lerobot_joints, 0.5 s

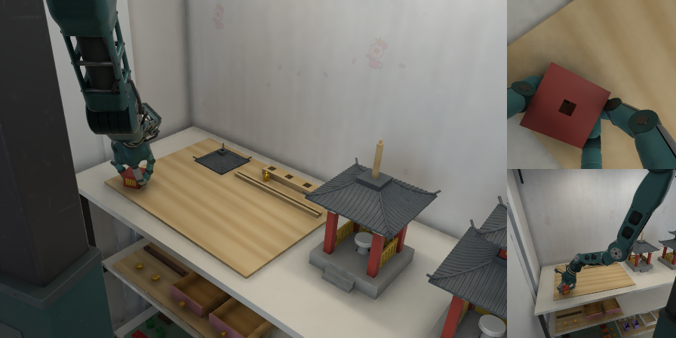R joints -25 14 56 45 -48 76, 464 228 36, 34 4 -94, 12 -99 1, 32, tips 0 -57 152, 7 4 154, -7 4 154. Torso joints 826. Base. Camera -465 -523 732, 79 36 -50, 42 -91 2
{"j1.pos": -25.4, "j2.pos": 13.7, "j3.pos": 55.8, "j4.pos": 45.1, "j5.pos": -47.6, "j6.pos": 76.3, "grip.pos": 22, "thumb_x.pos": 0.0, "thumb_y.pos": -57.3, "thumb_z.pos": 152.4, "index_x.pos": 6.9, "index_y.pos": 4.0, "index_z.pos": 154.0, "middle_x.pos": -7.0, "middle_y.pos": 4.0, "middle_z.pos": 154.0, "t1.pos": 826.3, "forward.pos": 0.0, "left.pos": 0.0, "turn_left.pos": 0.0}

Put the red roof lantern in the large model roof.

{"j1.pos": -25.4, "j2.pos": 13.8, "j3.pos": 55.7, "j4.pos": 45.2, "j5.pos": -47.5, "j6.pos": 76.3, "grip.pos": 23, "thumb_x.pos": 0.0, "thumb_y.pos": -37.8, "thumb_z.pos": 150.4, "index_x.pos": -17.3, "index_y.pos": -9.7, "index_z.pos": 136.8, "middle_x.pos": 17.3, "middle_y.pos": -9.7, "middle_z.pos": 136.7, "t1.pos": 826.3, "forward.pos": -0.1, "left.pos": 0.0, "turn_left.pos": 0.0}
